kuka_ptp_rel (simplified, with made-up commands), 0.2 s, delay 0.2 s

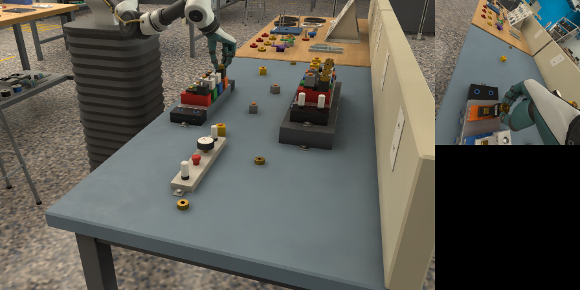R joints 53 23 65 52 -101 -59, 598 -332 116, 0 0 -100, 49 87 0, 19, tips 15 31 124, 23 65 125, 6 64 125, -10 40 65, -21 39 58. Torso joints 355. Base. Camera 1006 -1582 479, -28 84 -46, 95 32 -1

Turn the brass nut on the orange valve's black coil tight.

PTP_REL {A1 -6.29, A2 -0.56, A3 10.40, A4 -8.00, A5 5.64, A6 19.18}
GRIP(3.2)
SET_thumb({thumb_x -0.7, thumb_y 1.4, thumb_z -0.4})
SET_index({index_x -0.5, index_y -2.3, index_z -1.0})
SET_middle({middle_x -0.8, middle_y -1.9, middle_z -0.6})
SET_ring({ring_x 0.0, ring_y -0.1, ring_z -1.2})
